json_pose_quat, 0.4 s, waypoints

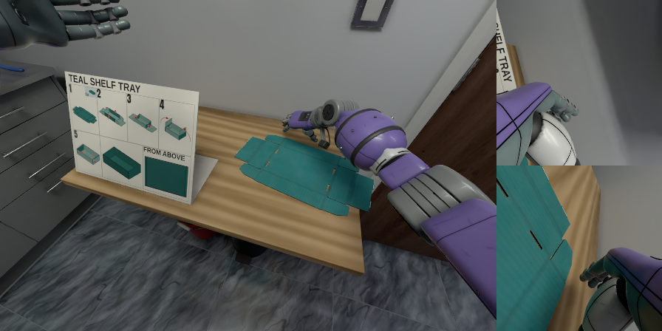R 762 -190 39, 47 -26 -84, 53 85 3, 96, tips 15 -12 123, 21 105 124, 3 106 125, -12 106 122. L 512 183 455, 46 -88 12, -85 -39 36, 96, tips 15 12 123, 21 -106 124, 4 -106 125, -13 -107 122. Base. Head 0 46. Camera 179 0 476, 69 0 -72, 0 -100 0
{"right": {"position": [0.762, -0.190, 0.039], "rotation": [0.273, 0.268, 0.922, -0.061], "gripper": 0.096, "thumb": [0.015, -0.012, 0.123], "index": [0.021, 0.105, 0.124], "middle": [0.003, 0.106, 0.125], "ring": [-0.012, 0.106, 0.122]}, "left": {"position": [0.512, 0.183, 0.455], "rotation": [0.499, 0.620, -0.236, 0.558], "gripper": 0.096, "thumb": [0.015, 0.012, 0.123], "index": [0.021, -0.106, 0.124], "middle": [0.004, -0.106, 0.125], "ring": [-0.013, -0.107, 0.122]}, "base": [0.000, 0.000, 0.000], "head": [0.000, 0.803]}

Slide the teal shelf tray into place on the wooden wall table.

{"right": {"position": [0.770, -0.189, 0.014], "rotation": [0.286, 0.261, 0.920, -0.064], "index": [0.021, 0.105, 0.125], "middle": [0.004, 0.106, 0.126]}, "left": {"position": [0.512, 0.182, 0.455], "rotation": [0.499, 0.620, -0.237, 0.558]}}
